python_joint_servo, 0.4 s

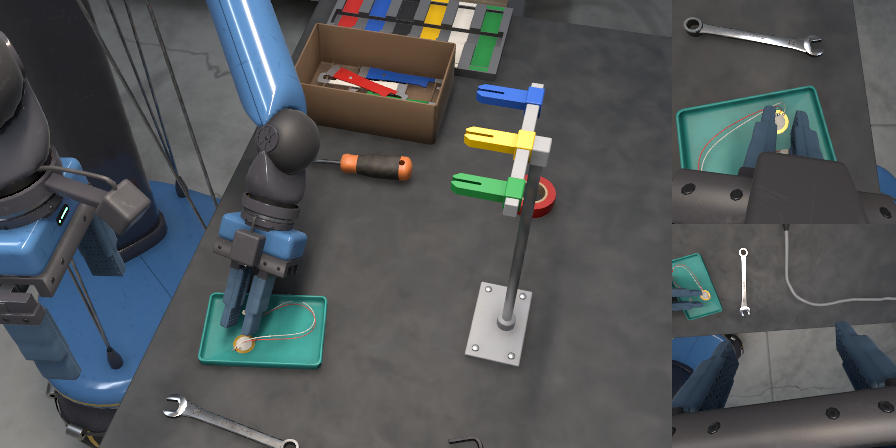R joints 0 42 77 0 -111 135, 679 -216 344, 15 0 -99, 70 -70 10, 94. L joints -17 20 47 46 -43 -74, 574 -49 39, 33 -62 -72, -88 -47 0, 18. Torso joints 820. Camera 1115 -251 903, -53 34 -78, 59 80 -5
right.servo_j([0.001, 0.738, 1.349, 0.002, -1.940, 2.352])
right.gripper.move(0.094)
left.servo_j([-0.295, 0.354, 0.818, 0.811, -0.748, -1.284])
left.gripper.move(0.018)
torso.move(0.820)

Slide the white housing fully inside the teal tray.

right.servo_j([0.001, 0.739, 1.348, 0.002, -1.940, 2.352])
left.servo_j([-0.204, 0.174, 1.300, 0.709, -1.016, -1.122])
left.gripper.move(0.070)
